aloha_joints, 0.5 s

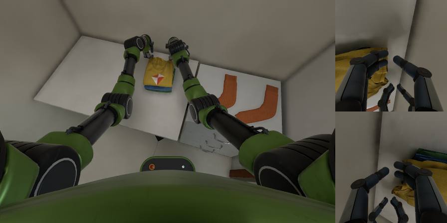R joints -17 38 57 -18 -34 -156, 810 -27 867, 37 8 -92, -92 -4 -38, 10, tips 0 -13 143, 12 14 145, -12 14 145. L joints -5 38 56 26 -36 153, 824 105 869, 34 -18 -92, 87 -31 38, 10, tips 0 13 143, 12 -14 145, -12 -14 145. Torso joints 590. Base. Camera 95 0 1572, 40 0 -92, 0 -100 0
[-0.089, 0.668, 0.984, 0.459, -0.633, 2.678, 0.08, 0.000, 0.013, 0.143, 0.012, -0.014, 0.145, -0.012, -0.014, 0.145, -0.291, 0.655, 1.000, -0.308, -0.593, -2.728, 0.08, 0.000, -0.013, 0.143, 0.012, 0.014, 0.145, -0.012, 0.014, 0.145, 0.590, 0.000, 0.000, 0.000]

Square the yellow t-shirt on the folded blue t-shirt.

[-0.087, 0.671, 1.014, 0.446, -0.663, 2.698, 0.12, 0.000, 0.017, 0.145, 0.012, -0.015, 0.146, -0.012, -0.016, 0.146, -0.286, 0.658, 1.030, -0.281, -0.623, -2.751, 0.12, 0.000, -0.018, 0.146, 0.012, 0.016, 0.147, -0.012, 0.016, 0.147, 0.590, 0.000, 0.000, 0.000]
